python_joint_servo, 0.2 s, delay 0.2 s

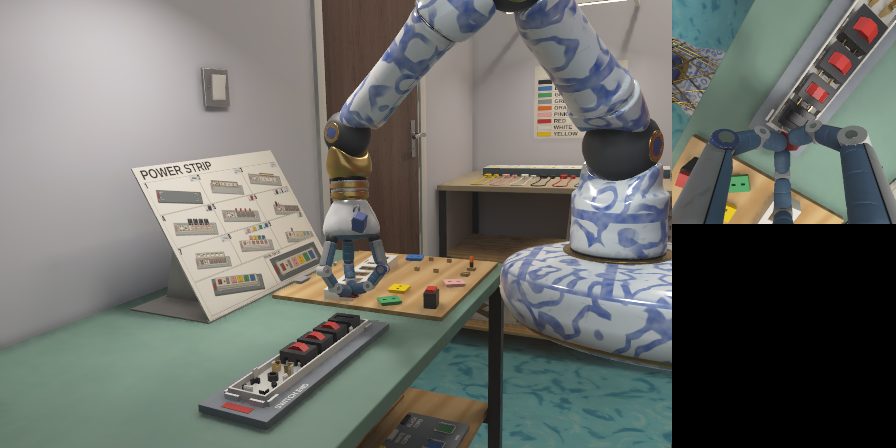R joints -67 42 -52 113 55 54 -22, 419 227 65, -8 15 -99, 99 9 -6, 8, tips 0 -6 131, 13 6 132, -14 6 133. Torso joints 498. Base. Camera 10 1021 348, 47 -86 -19, -88 -47 -4
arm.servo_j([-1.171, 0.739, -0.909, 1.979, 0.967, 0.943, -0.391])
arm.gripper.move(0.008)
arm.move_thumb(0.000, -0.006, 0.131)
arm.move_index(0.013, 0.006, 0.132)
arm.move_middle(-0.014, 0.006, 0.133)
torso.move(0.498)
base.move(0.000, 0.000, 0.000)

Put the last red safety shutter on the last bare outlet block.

arm.servo_j([-1.172, 0.777, -0.861, 1.952, 1.006, 0.922, -0.361])
arm.gripper.move(0.000)
arm.move_index(0.009, 0.005, 0.130)
arm.move_middle(-0.009, 0.005, 0.130)
